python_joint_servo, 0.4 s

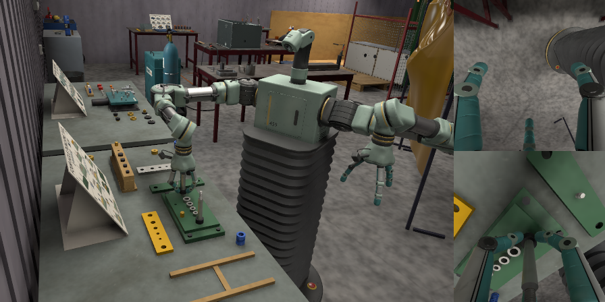R joints 87 43 -97 108 -125 101 51, 467 -205 62, -2 -2 -100, -96 28 1, 25, tips 0 -20 147, 16 10 147, -20 11 147. L joints 122 86 -98 132 -122 135 -92, 290 403 228, 0 0 -100, 0 -100 0, 142, tips 0 82 147, 71 -41 147, -71 -41 147. Torso joints 381. Base. Camera 1349 572 753, -76 -51 -41, -58 81 7
right.servo_j([1.527, 0.744, -1.690, 1.893, -2.186, 1.757, 0.894])
right.gripper.move(0.025)
right.move_thumb(0.000, -0.020, 0.147)
right.move_index(0.016, 0.010, 0.147)
right.move_middle(-0.020, 0.011, 0.147)
left.servo_j([2.136, 1.507, -1.716, 2.300, -2.133, 2.348, -1.608])
left.gripper.move(0.142)
left.move_thumb(0.000, 0.082, 0.147)
left.move_index(0.071, -0.041, 0.147)
left.move_middle(-0.071, -0.041, 0.147)
torso.move(0.381)
base.move(0.000, 0.000, 0.000)

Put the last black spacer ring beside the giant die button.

right.servo_j([1.541, 0.745, -1.681, 1.895, -2.179, 1.778, 0.920])
right.gripper.move(0.035)
right.move_thumb(0.000, -0.025, 0.147)
right.move_index(0.022, 0.013, 0.147)
right.move_middle(-0.023, 0.013, 0.147)
